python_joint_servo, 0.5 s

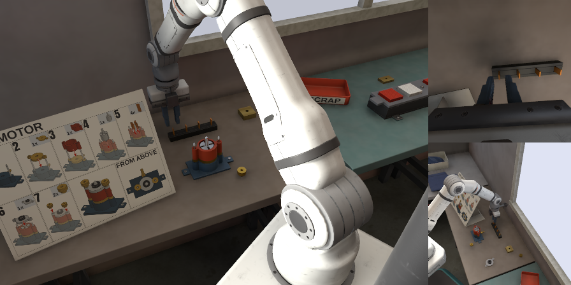R joints 17 40 95 0 45 12, 608 -165 69, 0 0 -100, -48 -88 0, 21. Torso joints 496. Camera -44 389 698, 50 -57 -65, -77 -64 -3
arm.servo_j([0.293, 0.697, 1.666, 0.001, 0.783, 0.204])
arm.gripper.move(0.021)
torso.move(0.496)

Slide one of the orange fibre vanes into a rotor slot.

arm.servo_j([0.293, 0.722, 1.663, 0.001, 0.757, 0.204])
arm.gripper.move(0.014)
